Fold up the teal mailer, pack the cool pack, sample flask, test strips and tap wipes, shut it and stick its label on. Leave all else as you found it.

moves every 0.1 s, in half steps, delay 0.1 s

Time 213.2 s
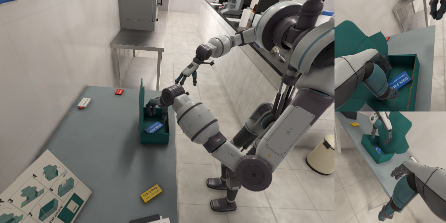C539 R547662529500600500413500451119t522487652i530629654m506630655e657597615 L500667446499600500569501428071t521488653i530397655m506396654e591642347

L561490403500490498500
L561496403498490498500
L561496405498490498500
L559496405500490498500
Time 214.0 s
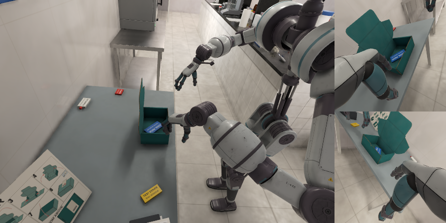C539 R547662529500600500413500451119t522487652i530629654m506630655e657597615 L525664407500600501579501439071t521488653i530397655m506396654e622629312

L559496405498490498500
L559496405500490500500
L557496409500490500500
L549496423500492498500
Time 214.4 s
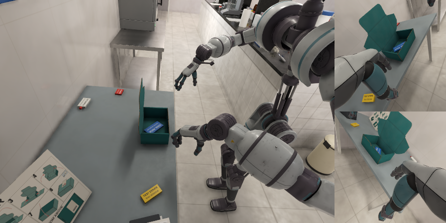C539 R547662529500600500413500451119t522487652i530629654m506630655e657597615 L537663387499600500583501445071t521488653i530397655m506396654e640611295

L541496437500492498500
L533498445498492498500e523384456
L521500464
hold
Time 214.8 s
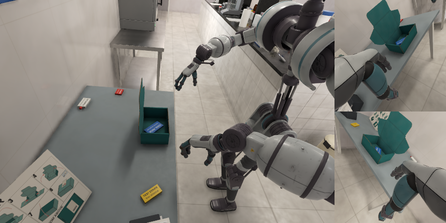C539 R547662529500600500413500451119t522487652i530629654m506630655e657597615 L546662374499600500586500449071t521488653i530397655m506396654e650587284

L502502498
hold
hold
hold
hold
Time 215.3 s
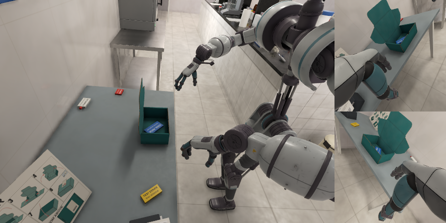C539 R547662529500600500413500451119t522487652i530629654m506630655e657597615 L546662374500600500586500450071t521488653i530397655m506396654e649582283

hold
B506497500
B517491499
B531483499
B542476499
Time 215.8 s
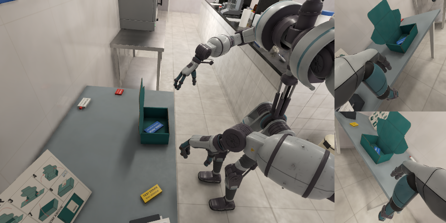C539 R545661530500600500413500451119t522487652i530629654m506630655e655597616 L543661375499600500586501449071t521488653i530397655m506396654e647582284

B550471499
B552470498
L500500502 B550472498
B542477499
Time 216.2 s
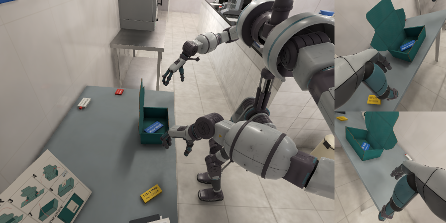C539 R523662544500600500413500452119t522487652i530629654m506630655e636597627 L521662389500600499586499449071t521488653i530397655m506396654e627582295

B531483499
B517490500
hold
hold
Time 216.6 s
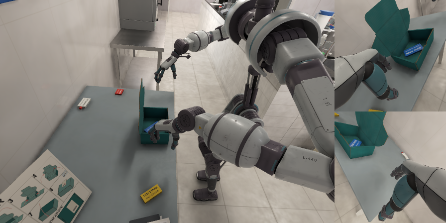C539 R511663550501600500413501452119t522487652i530629654m506630655e623597635 L509662396501600499586499449071t521488653i530397655m506396654e612583303

hold
hold
hold
hold
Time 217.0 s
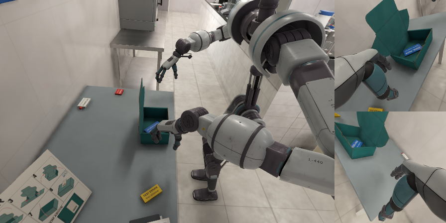C539 R513662549500600500413500452119t522487652i530629654m506630655e623597635 L511662395500600500586500449071t521488653i530397655m506396654e613583303

hold
hold
hold
hold
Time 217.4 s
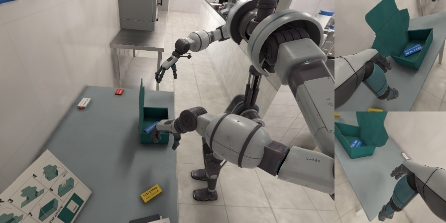C539 R513662550500600500413500452119t522487652i530629654m506630655e623597635 L511662395500600500586500449071t521488653i530397655m506396654e613583303

hold
hold
hold
hold
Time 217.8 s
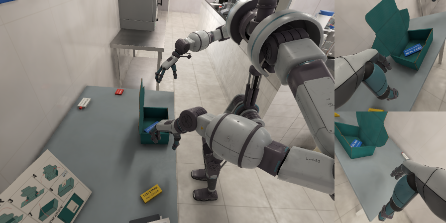C539 R512662550500600500413500452119t522487652i530629654m506630655e623597635 L510662395500600500586500449071t521488653i530397655m506396654e613583303

hold
hold
R468504491500504500500t499509502i500494501m500497500e487566470
R434506481500506500500t499513502i500490501m500493500e463612447
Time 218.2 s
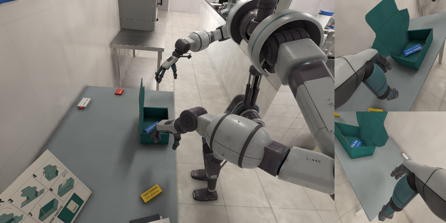C539 R512662550500600500412500452119t522487652i530629654m506630655e623597635 L511662395500600500586500449071t521488653i530397655m506396654e613583303

R411508472500508500500t500514501i500489500m500491500e435616439
R399506468500510500500t500512500i500490500m500490500e417594440
R395508466500510500500t500510500i500491500m500490500e409586436
R393508464500510502500t500505500m500489500
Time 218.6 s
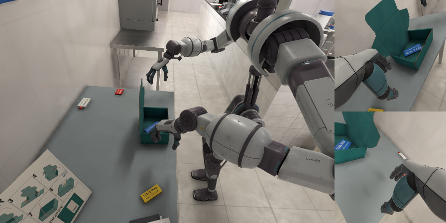C539 R494664544501600499409501458092t521504653i530614655m506619655e612618624 L510662395500600499586500449071t521488653i530397655m506396654e613583303

R395512466502510502500t500504500i500495500m500489500
R393506466502510502500i500495500m500495500
R395508466500510502500t500499500i500499500m500501500
R395510466500512502500t500506500i500496500m500499500
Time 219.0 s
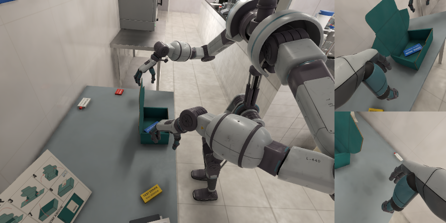C539 R472665537501600500407501464078t521509653i530607655m506608655e592632610 L511662395500600499586500449071t521488653i530397655m506396654e613583303

R395510468500512502500t500499500i500499500
R393510468500510504500t500503500i500497500
R395510468502510504500t500499500i500501500m500498500
R395510468502510502500m500499500
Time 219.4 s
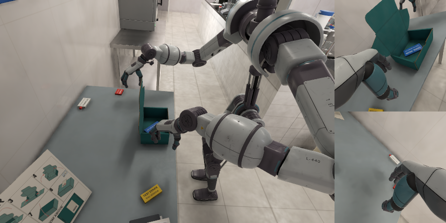C539 R450667530501600499404501471075t521511653i530605655m506607655e573638596 L510662395500600499586500449071t521488653i530397655m506396654e613583303

R395510468500510502500t500499500i500501500
R393512468500512502500
R395512468502512502500
R395510468502510504500
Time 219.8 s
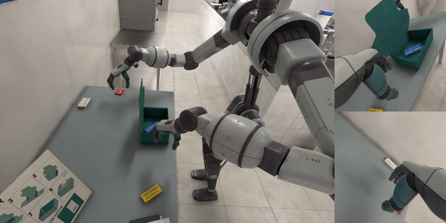C539 R428669524502600499402502478075t521510653i530606655m506606655e555638581 L510662395500600499586500449071t521488653i530397655m506396654e613583303

R395510468500510504500
R395512468500512504500
R395512468500512502500
R395512470502510504500
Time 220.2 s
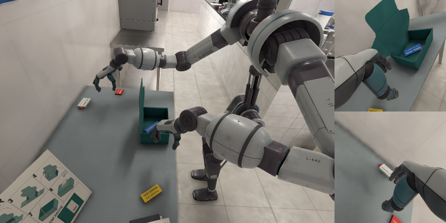C539 R406671517501600499401501486076t521510653i530606655m506606655e539634565 L511662395500600499586500449071t521488653i530397655m506396654e613583303

R395512468502510504500
R395512468502512504500e420428422
R413510474e433430433
R452504491500506504500
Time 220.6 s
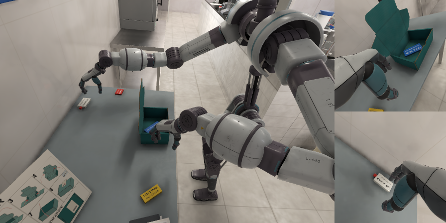C539 R384673510501600500400501493076t521510653i530606655m506606655e521622548 L510662395500600499586500449071t521488653i530397655m506396654e613583303

hold
hold
hold
hold
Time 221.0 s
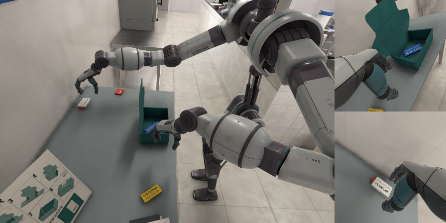C539 R381673509500600500400500495076t521510653i530606655m506606655e517616543 L511662395500600500586500449071t521488653i530397655m506396654e613583303

hold
R500504498
R500504498
hold
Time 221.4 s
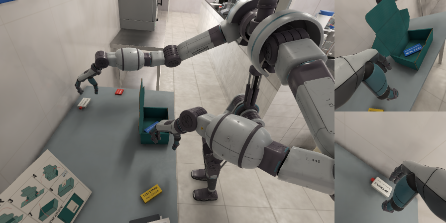C539 R381674509500600500400500495076t521510653i530606655m506606655e517617543 L510662395500600500586500449071t521488653i530397655m506396654e613583303

hold
hold
R505530474502506494500
R509558454502510490500
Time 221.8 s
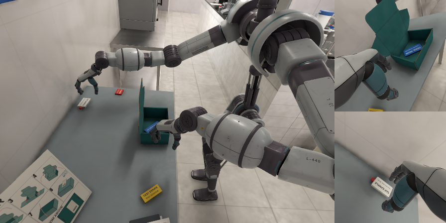C539 R381674509500600500400500495076t521510653i530606655m506606655e517617543 L510662395500600500586500449071t521488653i530397655m506396654e613583303

R507566456500508492500
R502550482
R500538498500500500500
R504532504
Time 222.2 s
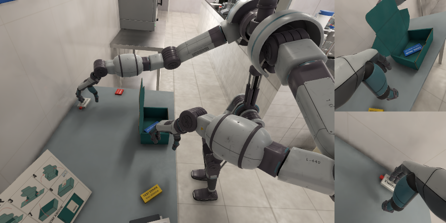C539 R382686502505600500400505500076t521510653i530606655m506606655e516616534 L510662395500600500586500449071t521488653i530397655m506396654e613583303

R514516502
R528514499
R534514499
R536512501
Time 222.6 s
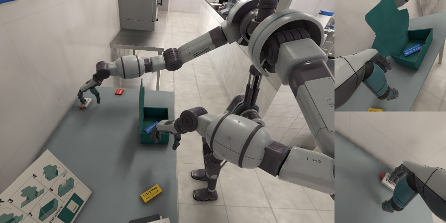C539 R385688502503600500400503499077t521510653i530607654m506607654e518619535 L511662395500600500586500449071t521488653i530397655m506396654e613583303

R536512501
R534508501i500498500m500498500
R524484501
R510462502
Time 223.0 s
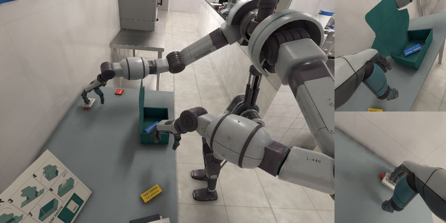C539 R392688502503600500400503499076t521510653i530607654m506607654e524626541 L511662395500600500586500449071t521488653i530397655m506396654e613583303

R500460500
hold
hold
R500500500
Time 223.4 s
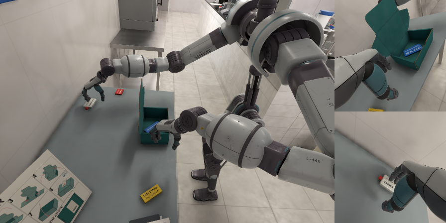C539 R393683502505600500400505499075t521510653i530605654m506606654e524626542 L511662395500600500586500449071t521488653i530397655m506396654e613583303

Ri500501500
hold
R500500502
R500498502
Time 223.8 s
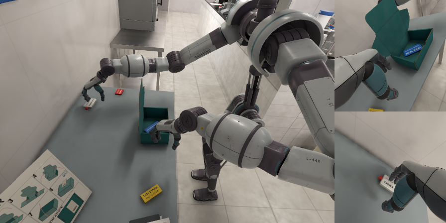C539 R393682502505600500400505499076t521510653i530606655m506606654e524626542 L510662395500600500586500449071t521488653i530397655m506396654e613583303

hold
R500500500
hold
hold
R464504501500498504500
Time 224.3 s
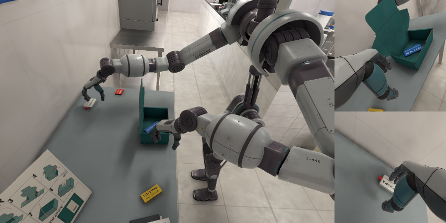C539 R392682503505600500400505499076t521510653i530606655m506606654e524626543 L510662395500600500586500449071t521488653i530397655m506396654e613583303

R432510501500496508500
R436524499500496508500
R464544499500498506500
R488550500
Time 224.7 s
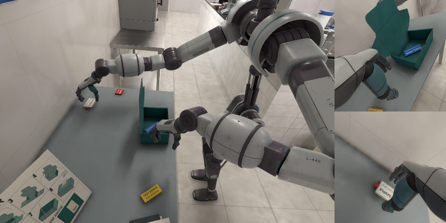C539 R382685503502600500400501497076t521510653i530606654m506606654e517618536 L510662395500600500586500449071t521488653i530397655m506396654e613583303

R496536502
R500526500
R500524498
R500516498
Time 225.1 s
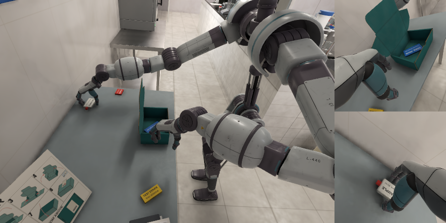C539 R381693503500600500400500497076t521510653i530606654m506606654e516617531 L511662395500600500586500449071t521488653i530397655m506396654e613583303

Rm500501501
hold
hold
R502508502
R502504502m500502501
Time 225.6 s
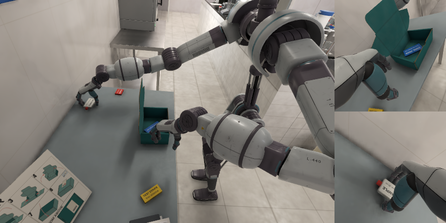C539 R381693502499600500400499497075t521510653i530606654m506605654e516617531 L511662395500600500586500449071t521488653i530397655m506396654e613583303

hold
hold
Rt500501500i500498500m500499500
Rt500504500i500495500m500495500
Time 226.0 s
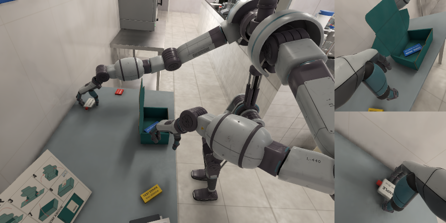C539 R381693503499600500400499497075t521510653i530606654m506606655e516618531 L511662395500600500586500449071t521488653i530397655m506396654e613583303

Ri500495500
Rt500504500i500495500m500495500
Rt500504500i500495500m500495500
Rt500504500i500495500m500495500
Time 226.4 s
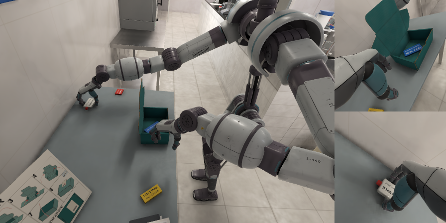C539 R381693503500600500400500497067t521513653i530600655m506601654e516617531 L511662395500600500586500449071t521488653i530397655m506396654e613583303

Rt500504500i500495500m500495500
Rt500504500i500495500m500495500
Rt500504500i500495500m500495500
Rt500504500i500495500m500495500
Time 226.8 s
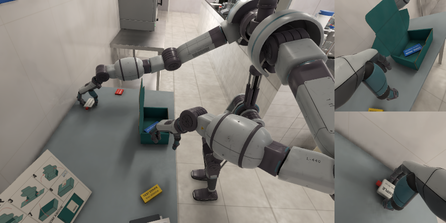C539 R381693503500600500400500497057t521517653i530595655m506595654e516617531 L511662395500600500586500449071t521488653i530397655m506396654e613583303

Rt500505500i500495500m500495500
Rt500501500i500495500m500495500
Rt500502500i500499500m500499500
Rt500507499i500497499
Rt501512499i500494499m500498499
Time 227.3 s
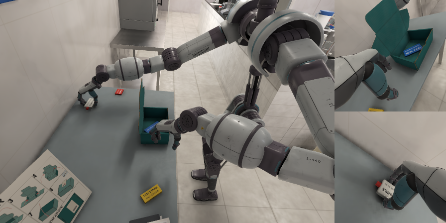C539 R381693503499600500400499497052t521519653i530592655m506591655e516617531 L511662395500600500586500449071t521488653i530397655m506396654e613583303

Rt501513498i500493499m500497499
Rt501513499i500491499m500495499
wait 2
R500486500
R500466500e500500522
R500448500e501498526
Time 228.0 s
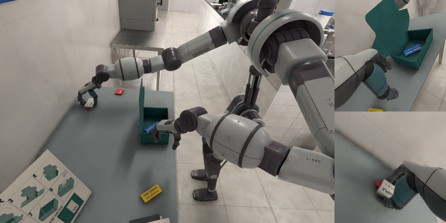C539 R381692503500600500400500497050t521520654i530592655m506590655e516617532 L511662395500600500586500449071t521488653i530397655m506396654e613583303

R502448502
R502450502
R500456500
R500472498
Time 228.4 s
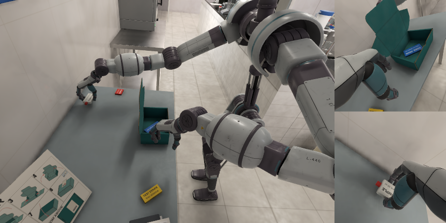C539 R381681503500600500400500497050t521520654i530591655m506590655e517617537 L510662395500600500586500449071t521488653i530397655m506396654e613583303

hold
hold
hold
R508456498
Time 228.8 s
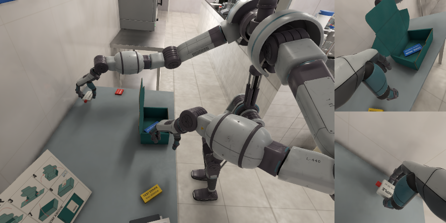C539 R381678503500600500400500497050t521520654i530591655m506590655e517617537 L510662395500600500586500449071t521488653i530397655m506396654e613583303

R518410496500498500500
R522384496500496500500
R526388495
R524390495500498498500e495484532
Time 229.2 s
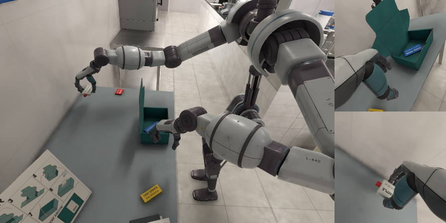C539 R384663502499600500400499496050t521520654i530591655m506590655e518617543 L510662395500600500586500449071t521488653i530397655m506396654e613583303

R522388494500496498500e491476528
R522388494e486472522
R522386494
R524388493500498498500
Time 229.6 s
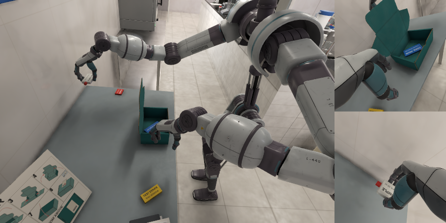C539 R388640501499600500400499494050t521520654i530591655m506590655e516614548 L510662395500600500586500449071t521488653i530397655m506396654e613583303

R524388493500496498500
R522384494500496498500
R524386493500496498500
R528390489500496498500
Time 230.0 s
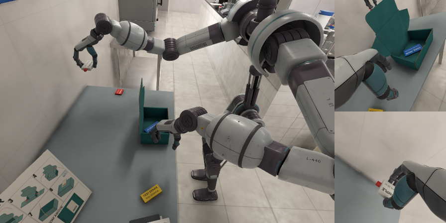C539 R393617500499600500400499492050t521520654i530591655m506590655e513608551 L510662395500600500586500449071t521488653i530397655m506396654e613583303

R540400485500494498500
R565434473500488498500e500492516
R589472460500480498500
R603496454500478498500
